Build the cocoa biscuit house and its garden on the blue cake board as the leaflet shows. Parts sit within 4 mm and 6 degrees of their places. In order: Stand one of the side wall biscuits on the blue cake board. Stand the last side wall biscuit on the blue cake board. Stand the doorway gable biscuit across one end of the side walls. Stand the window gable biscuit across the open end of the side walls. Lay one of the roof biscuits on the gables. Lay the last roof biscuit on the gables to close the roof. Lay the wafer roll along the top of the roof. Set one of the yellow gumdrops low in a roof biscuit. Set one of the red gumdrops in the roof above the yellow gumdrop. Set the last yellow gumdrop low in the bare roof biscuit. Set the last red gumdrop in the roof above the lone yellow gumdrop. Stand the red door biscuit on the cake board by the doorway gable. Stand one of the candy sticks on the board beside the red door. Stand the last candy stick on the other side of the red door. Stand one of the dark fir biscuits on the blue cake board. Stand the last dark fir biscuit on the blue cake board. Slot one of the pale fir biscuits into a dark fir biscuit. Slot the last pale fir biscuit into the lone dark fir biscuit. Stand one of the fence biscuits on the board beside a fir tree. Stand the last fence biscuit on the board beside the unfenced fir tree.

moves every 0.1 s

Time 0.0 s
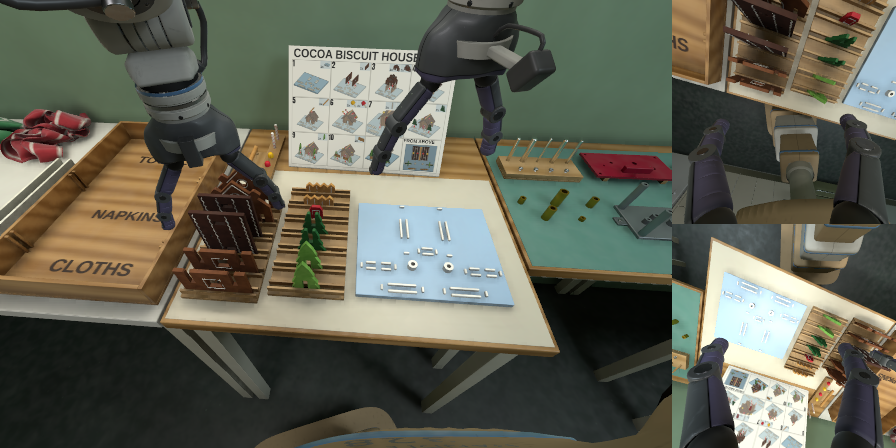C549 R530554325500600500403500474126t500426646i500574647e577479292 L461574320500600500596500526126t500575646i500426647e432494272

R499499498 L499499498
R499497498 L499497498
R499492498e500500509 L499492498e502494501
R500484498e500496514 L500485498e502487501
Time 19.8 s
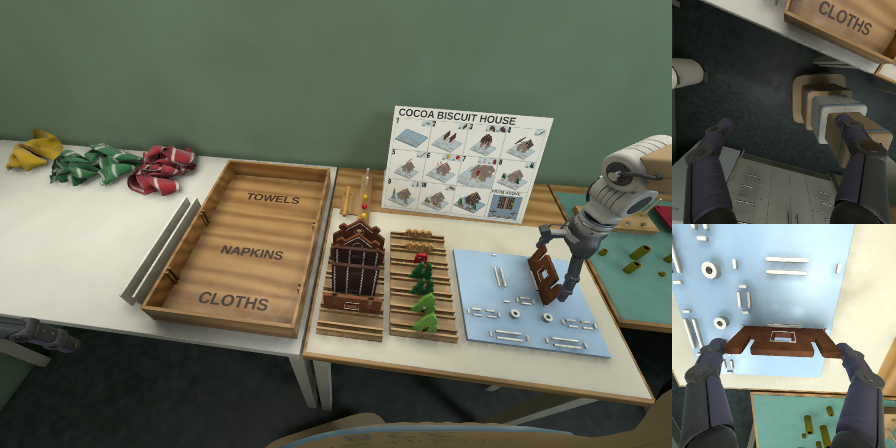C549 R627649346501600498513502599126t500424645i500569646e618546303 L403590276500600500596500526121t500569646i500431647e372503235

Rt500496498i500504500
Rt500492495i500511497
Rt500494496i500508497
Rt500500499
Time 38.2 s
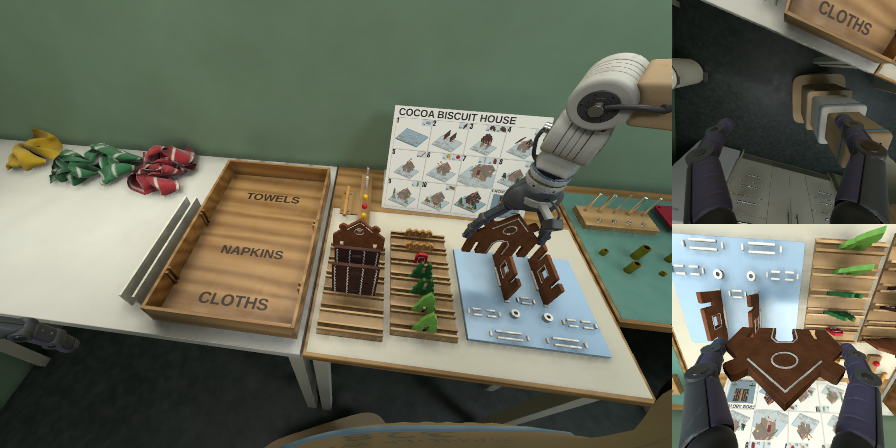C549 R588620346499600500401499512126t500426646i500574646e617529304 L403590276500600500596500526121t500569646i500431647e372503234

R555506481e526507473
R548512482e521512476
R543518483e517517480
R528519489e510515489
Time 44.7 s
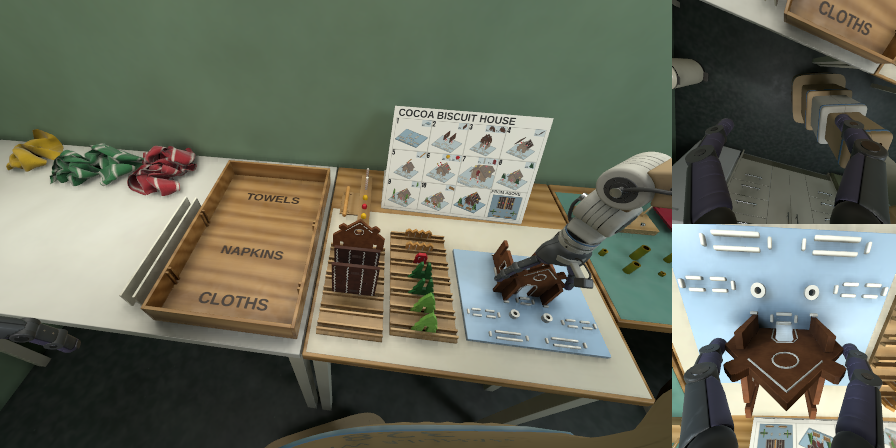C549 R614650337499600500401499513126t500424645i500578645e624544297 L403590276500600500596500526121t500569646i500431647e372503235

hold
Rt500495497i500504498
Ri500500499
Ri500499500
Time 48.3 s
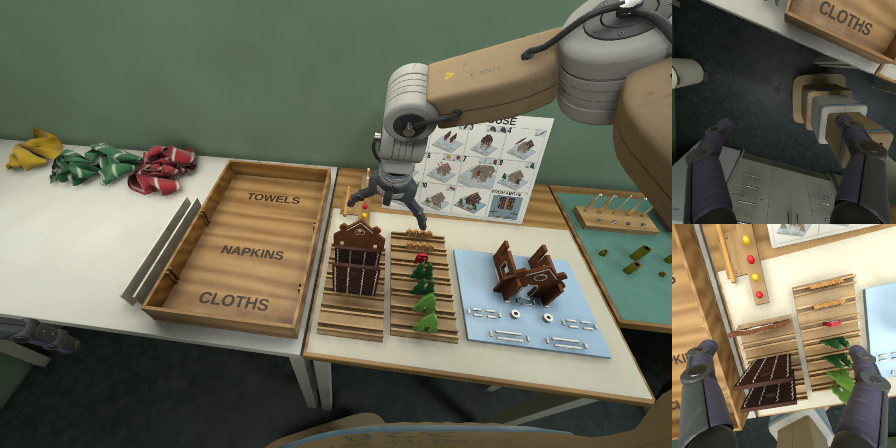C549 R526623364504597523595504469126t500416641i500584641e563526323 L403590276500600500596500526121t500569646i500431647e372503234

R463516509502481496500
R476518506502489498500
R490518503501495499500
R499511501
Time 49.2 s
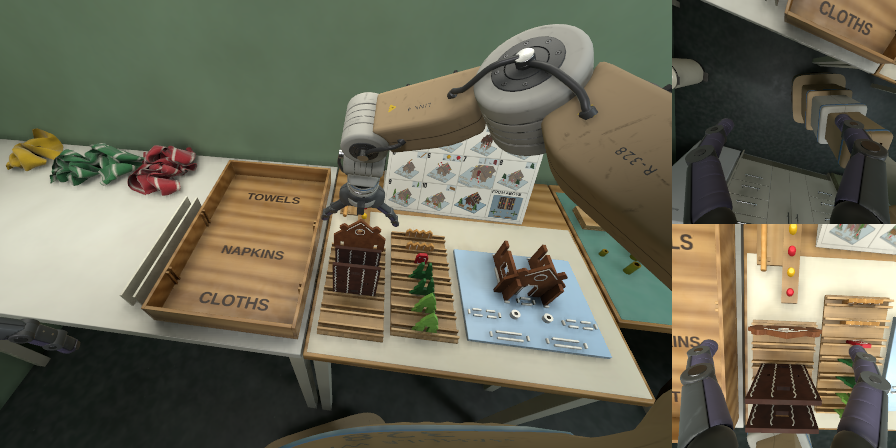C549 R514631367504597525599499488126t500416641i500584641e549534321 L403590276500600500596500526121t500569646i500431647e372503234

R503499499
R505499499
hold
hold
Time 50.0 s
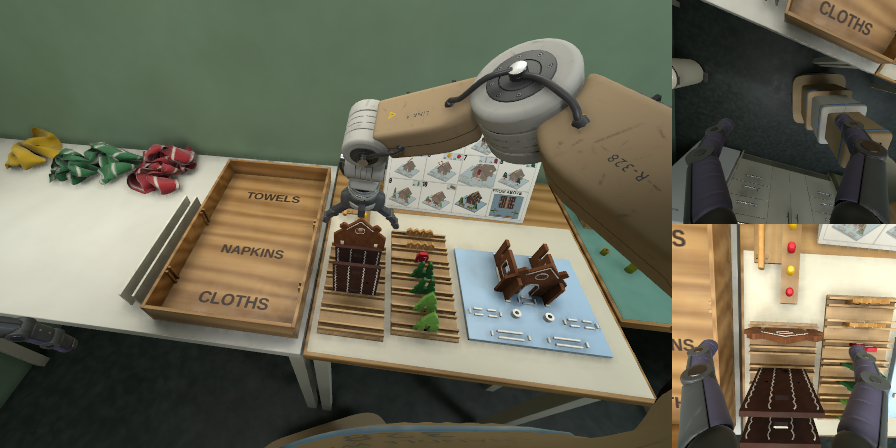C549 R515634368504597525599499487126t500416641i500584641e549537322 L403589276500600501596500526121t500569646i500431647e373503234

R503533503e494533496
R502529504e489530494
R502526501e490529494
R501517500
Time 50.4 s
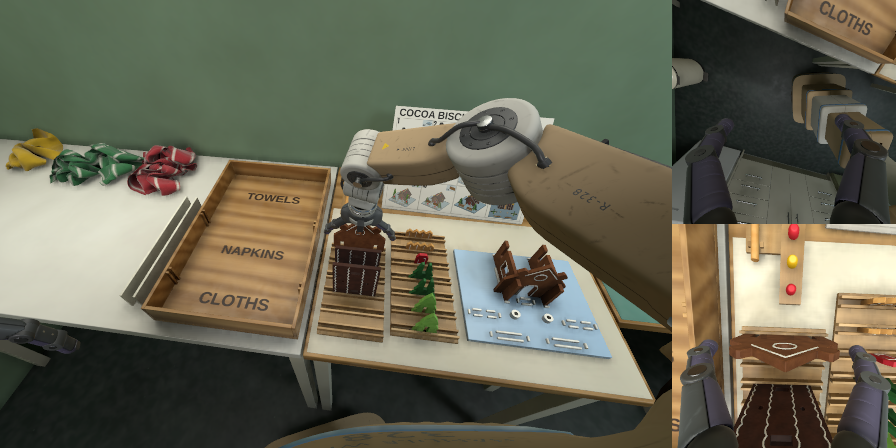C549 R516649370503597525599500487126t500416641i500584641e547550320 L403590276500600500596500526121t500569646i500431647e372503234

R502512500
R502505500
hold
hold
hold
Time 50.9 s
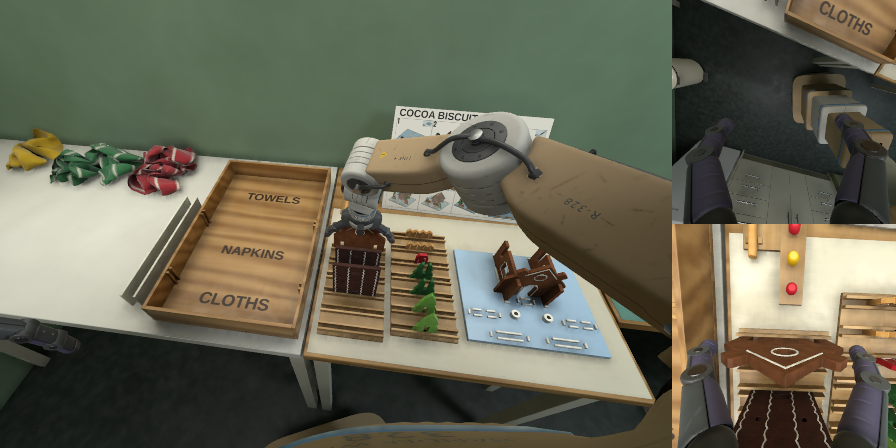C549 R516652370503597526599500487126t500416641i500584641e545553319 L403590276500600500596500526121t500569646i500431647e372503234

Rt500513505i500486505
hold
Rt500510504
R502499498t500498500i500493503
Ri500486505
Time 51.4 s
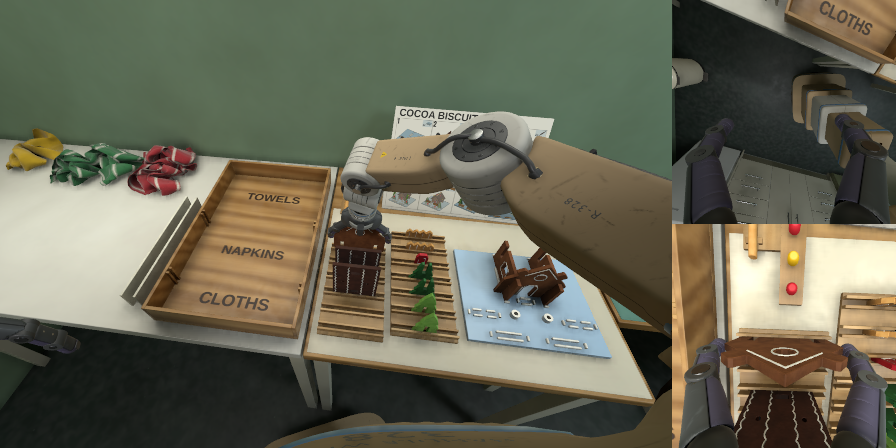C549 R516652370503597526599500487126t500424645i500575645e546553319 L403590276500600500596500526121t500569646i500431647e372503234

Rt500504502i500479506
Rt500510503i500478505
Rt500512504i500482504
R501494498t500518506i500478502
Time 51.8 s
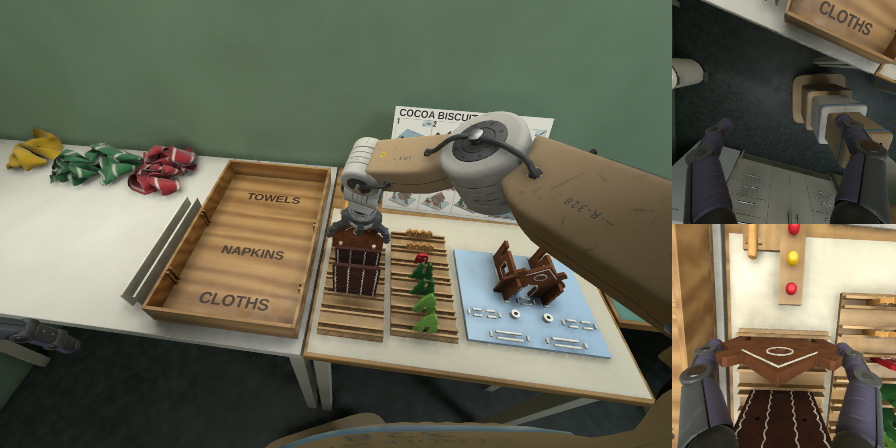C549 R516652370503597526599500487126t500422643i500569647e545553319 L403590276500600500596500526121t500569646i500431647e372503235

R502483498t500515506i500480503
R510473498t500513505i500481502
R523467496t500510504i500484503
R535467494t500508503i500487503
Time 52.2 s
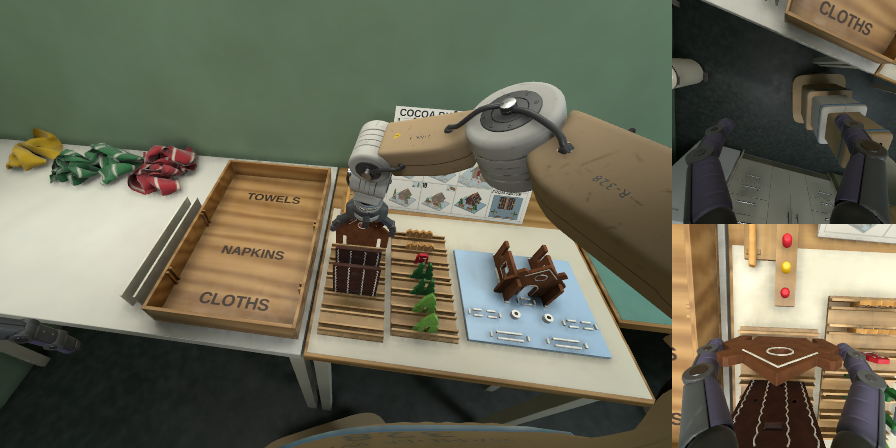C549 R520642370503596526599500488126t500422644i500570645e554545322 L403590276500600500596500526121t500569646i500431647e373503234

R547470493t500507503i500489503
R554473492t500505502i500491502
R558477492i500492502
R557481492t500504502i500493502
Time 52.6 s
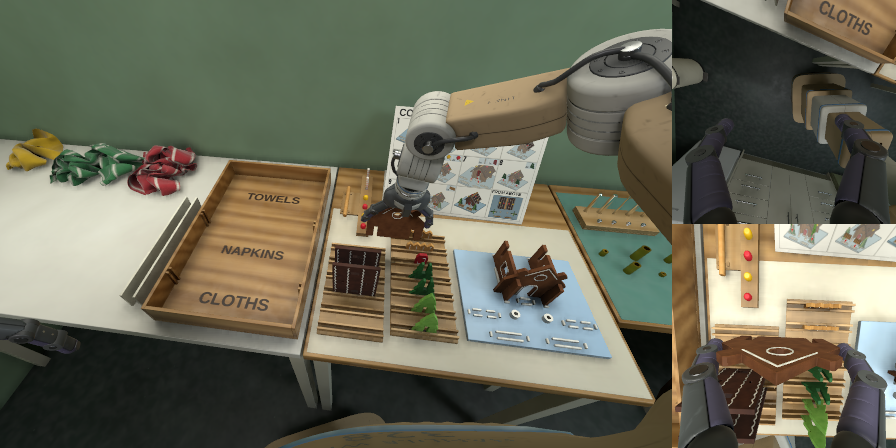C549 R537632367503596527599501488126t500421644i500570645e577534323 L403590276500600500596500526121t500569646i500431647e372503234

R557483491
R558484491t500503501e551495484
R558486491e548498481
R560489491t500505502e546497477
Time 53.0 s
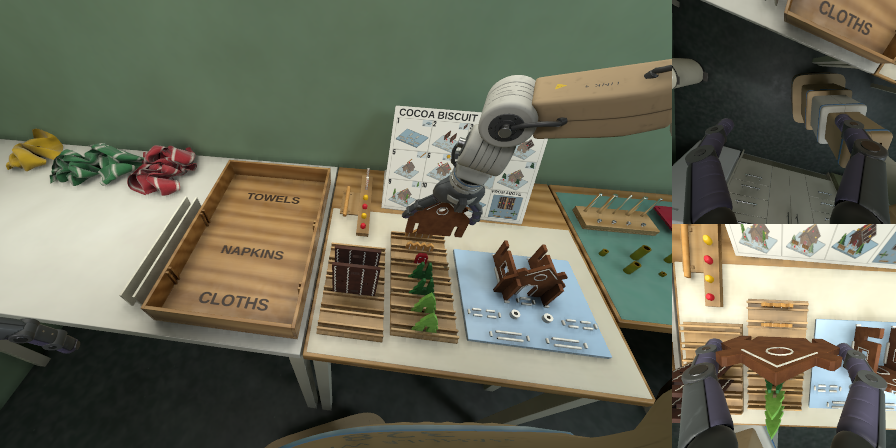C549 R564625364503596526599501487126t500421644i500570645e599531317 L403590276500600500596500526121t500569646i500431647e372503234

R559490491e542498475
R557492490t500504502e539505473
R557494491i500494502e535507472
R559498490e531510472
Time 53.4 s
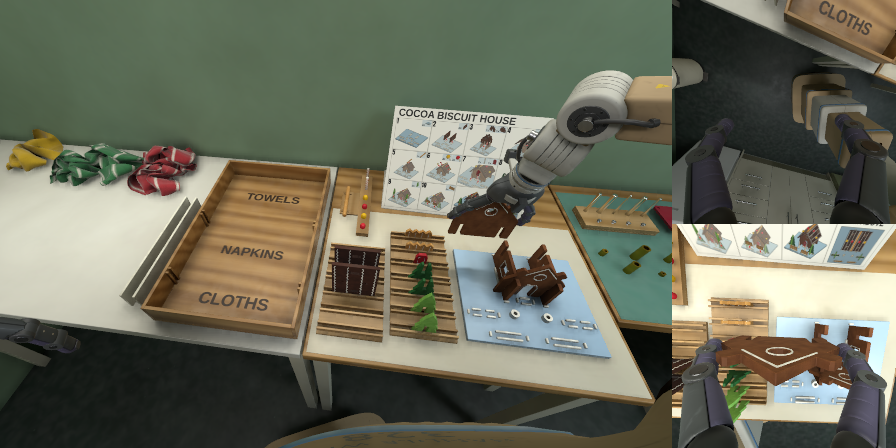C549 R588622361503597526599501488126t500421644i500570645e617532304 L403590276500600500596500526121t500569646i500431647e372503235

R558500491500500499500t500505502i500493502e526508473
R556505491t500507503i500491502
R549511492t500508503i500490502
R537515493t500507502
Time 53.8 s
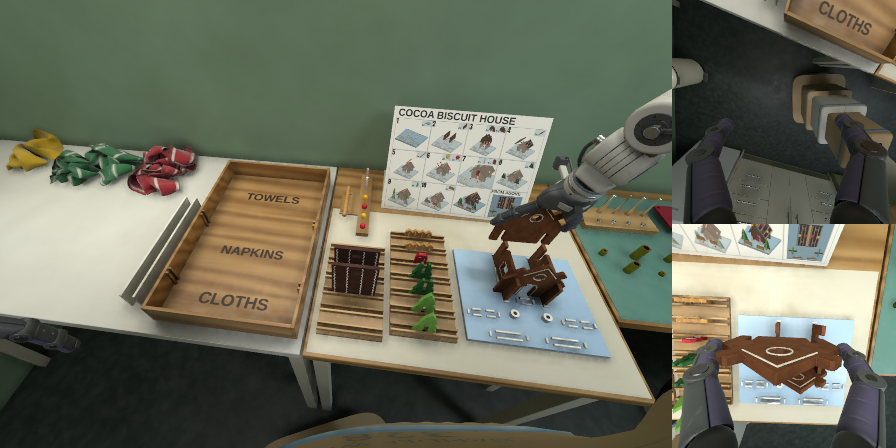C549 R611625358503597526599500488126t500421644i500570645e627536293 L403590276500600500596500526121t500569646i500431647e371503235

R521516496t500506502i500491502
R509512497t500505502i500492502
R502505498t500504502i500493502
Rt500503502
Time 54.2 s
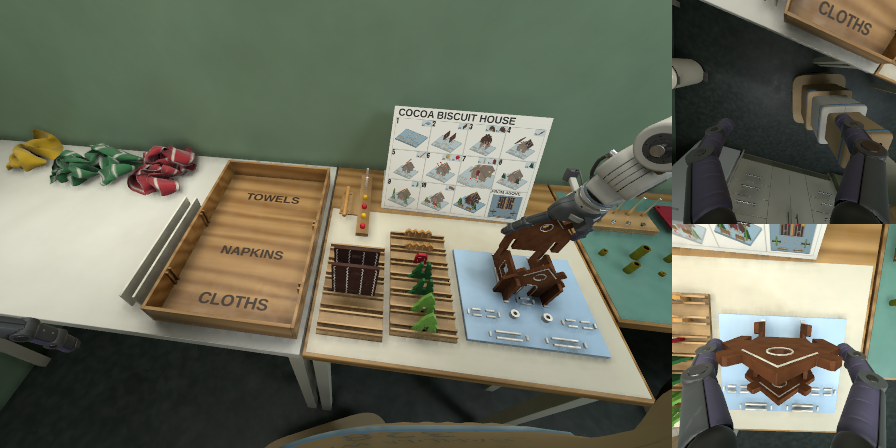C549 R617631357503597526599500488126t500421644i500570645e628538292 L403590276500600500596500526121t500569646i500431647e371503235

hold
Rt500503501i500494502
hold
hold
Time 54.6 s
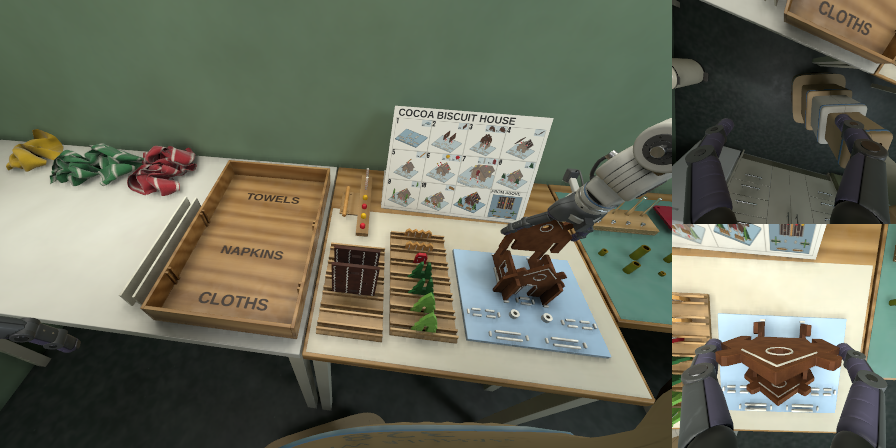C549 R618631357503597526599500488126t500420643i500570645e628538292 L403590276500600500596500526121t500569646i500431647e372503235

R497497499
R496497498
hold
hold
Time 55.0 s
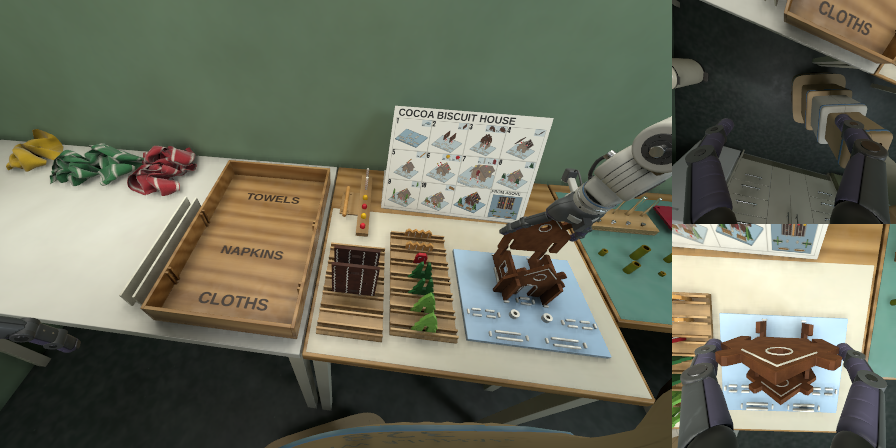C549 R617631357503597526599500488126t500420643i500570645e628538292 L403590276500600500596500526121t500569646i500431647e372503235

hold
R500498499t500503501
R502500499
R503501499501500501500
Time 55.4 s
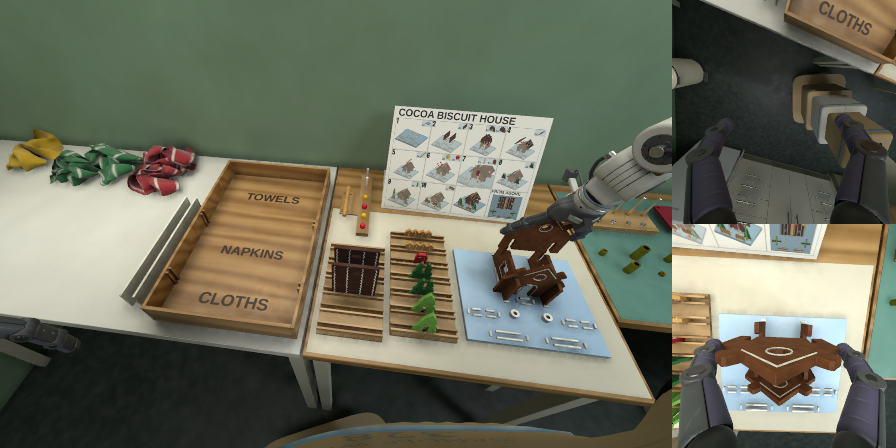C549 R617631357503597526599500488126t500420643i500570645e628538292 L403590276500600500596500526121t500569646i500431647e372503235

R502502499i500495501
R501503499
R500504499
R499504499
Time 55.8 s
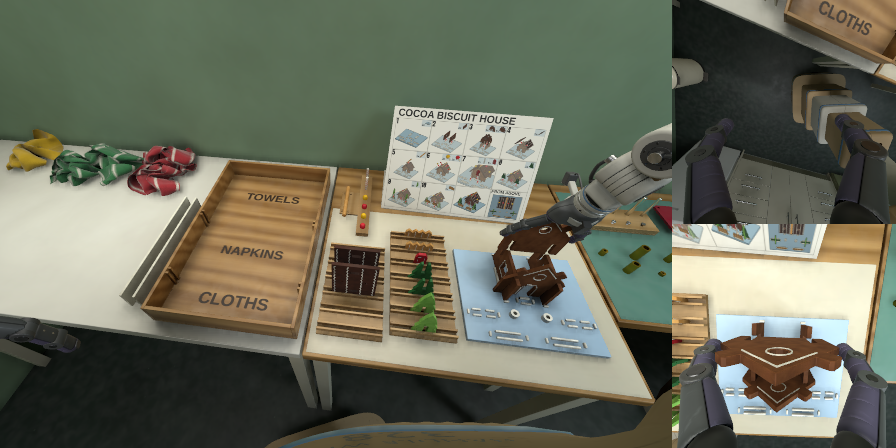C549 R618633357502596526599501488126t500420643i500570645e628538292 L403590276500600500596500526121t500569646i500431647e372503235

R499504498
R499503498
R499503499
R499503499
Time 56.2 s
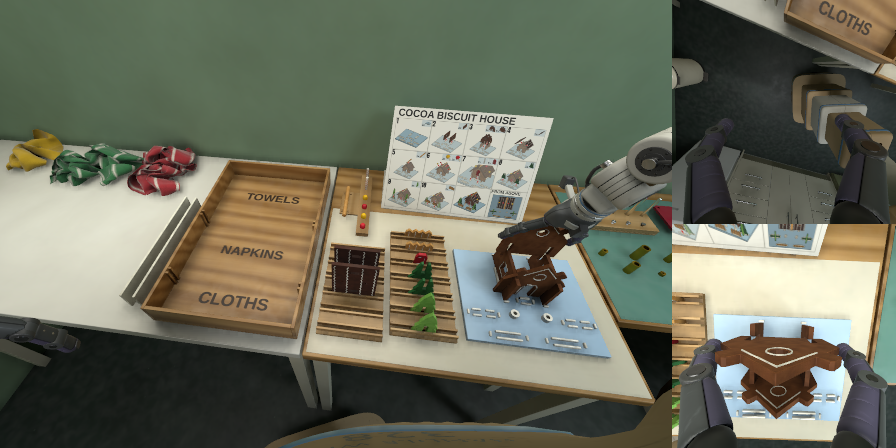C549 R618636357502596526599501487126t500420643i500570645e627539293 L403590276500600500596500526121t500569646i500431647e372503235

R500504498
R500504498
R499503499
R499503499
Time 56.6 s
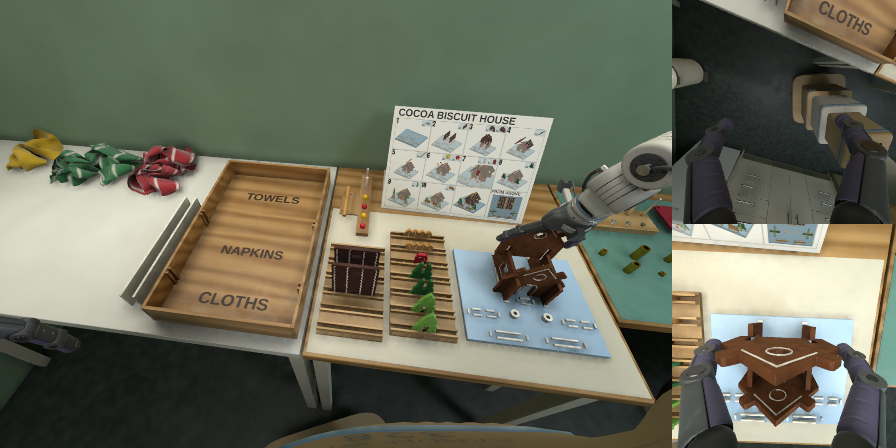C549 R618638357502596526599501488126t500420643i500570645e627540293 L403590276500600500596500526121t500569646i500431647e372503235

R499503499
R500504498
R500504498
R499504499
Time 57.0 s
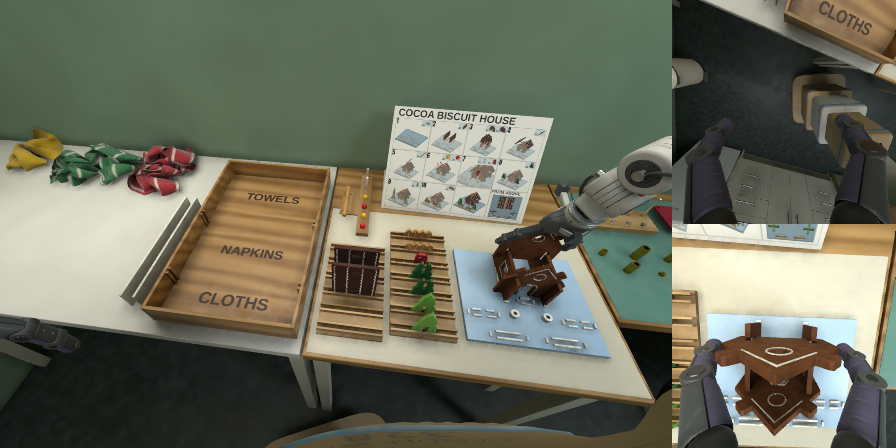C549 R618641357502596526599501487126t500420643i500570645e626541294 L403590276500600500596500526121t500569646i500431647e372503235

R499503499
R499503499
R499503498
R499503498
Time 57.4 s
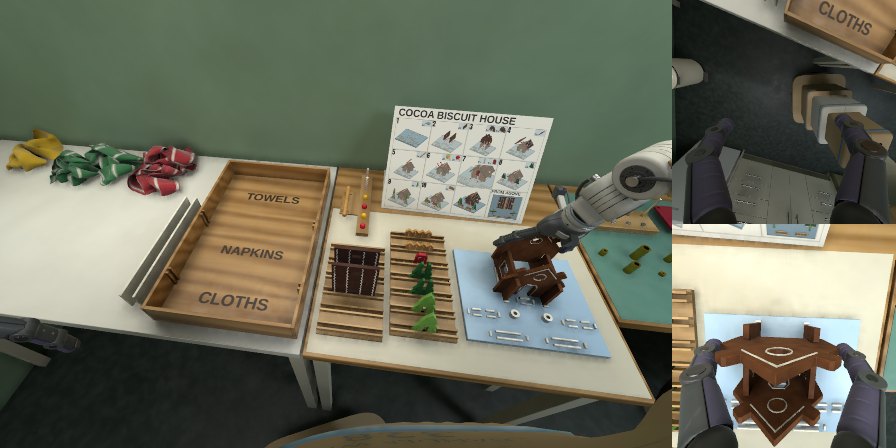C549 R618643357502596526599501487126t500420643i500570645e626542295 L403590276500600500596500526121t500569646i500431647e372503235

R500504499
R500504499
R499503498
R499503498
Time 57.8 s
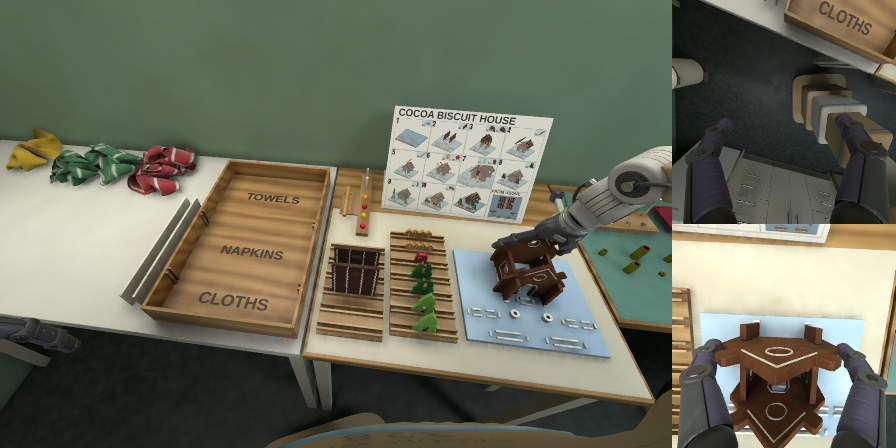C549 R618646357502596526599501487126t500420643i500570645e625543296 L403590276500600500596500526121t500569646i500431647e372503235

R499504499
R499504499
R499503499
R499503498
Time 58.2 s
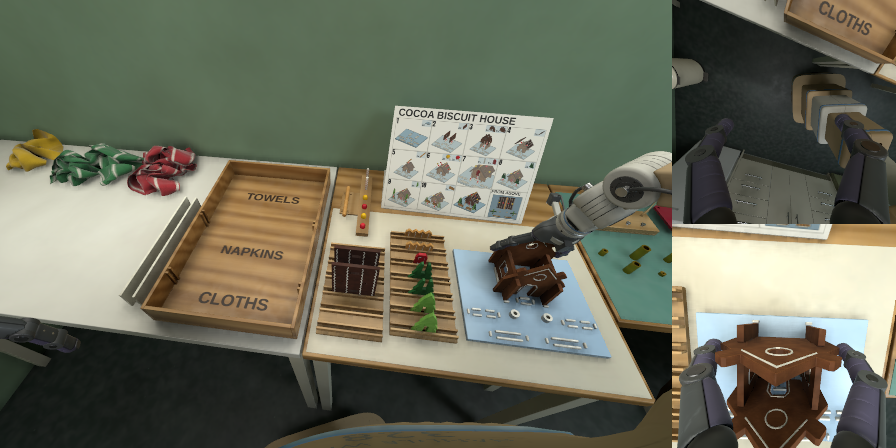C549 R618648357502596526599501487126t500420643i500570645e624544297 L403590276500600500596500526121t500569646i500431647e372503235

R500504498
R500504499
R499503499
R499502499
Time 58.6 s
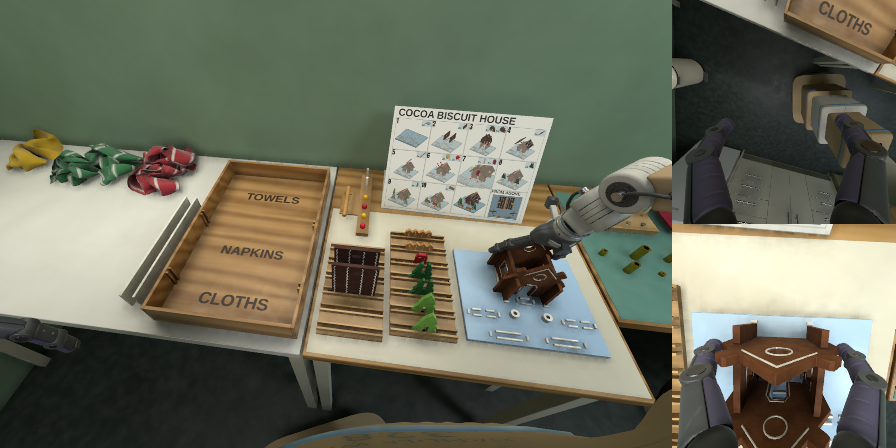C549 R618650357502596526599501487126t500420643i500570645e624545297 L403590276500600500596500526121t500569646i500431647e372503235

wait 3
Rt500501501i500497501
Rt500499500i500500501
Rt500498499i500502500
Rt500496498i500504500
Rt500493495i500512496
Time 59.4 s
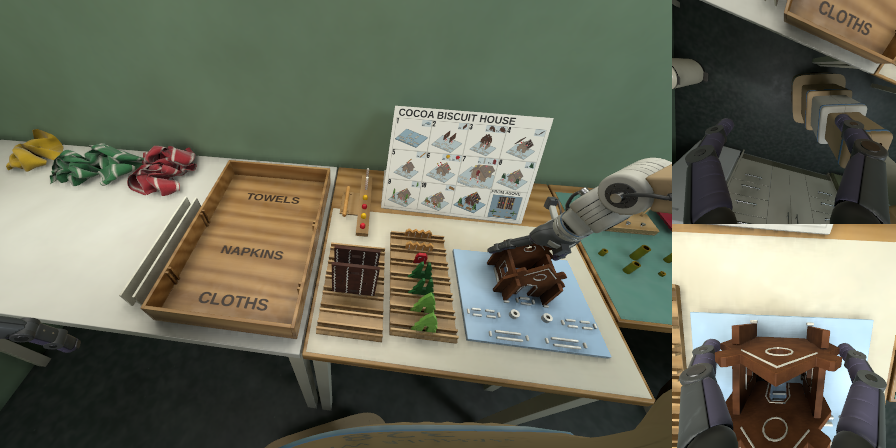C549 R618651357502596527599501487126t500418642i500572645e623545298 L403590276500600500596500526121t500569646i500431647e372503235

Rt500496497i500512496
Rt500501500i500507497
hold
hold
Rt500501501
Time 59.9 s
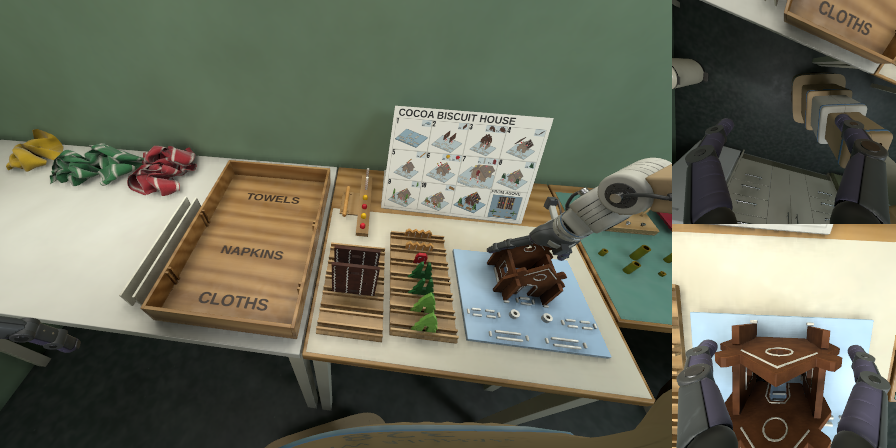C549 R618651357502596527599501487126t500416640i500583642e623545298 L403590276500600500596500526121t500569646i500431647e372503235

hold
hold
Rt500501500
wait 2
R499487497
R497475495500501500500
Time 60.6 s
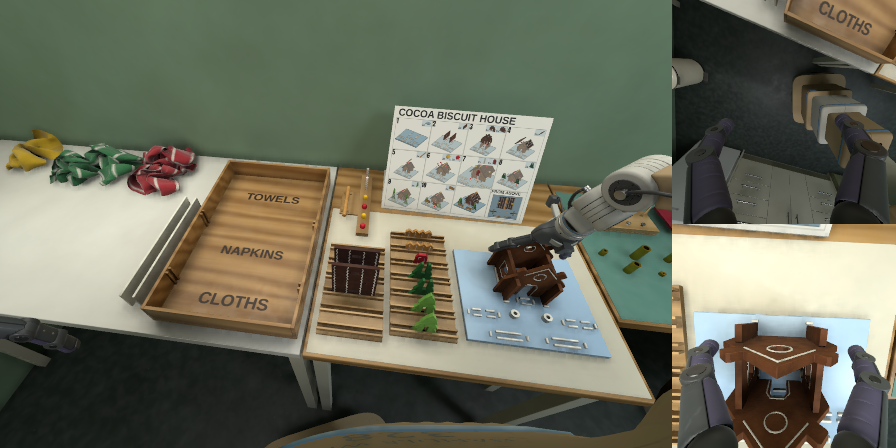C549 R618648356502596527599501487126t500417641i500583642e624544297 L403590276500600500596500526121t500569646i500431647e372503235

R492464491499506501500
R486457489498510503500
R484456488497512503500
R483458488497511503500
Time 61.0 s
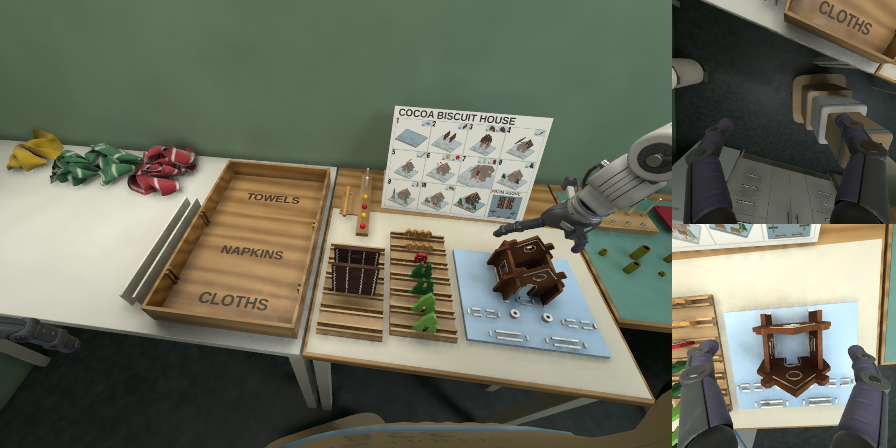C549 R613631352503597524596504474126t500417641i500583641e629539291 L403590276500600500596500526121t500569646i500431647e372503235

R487467491497508502500
R491477493
R495487496
hold
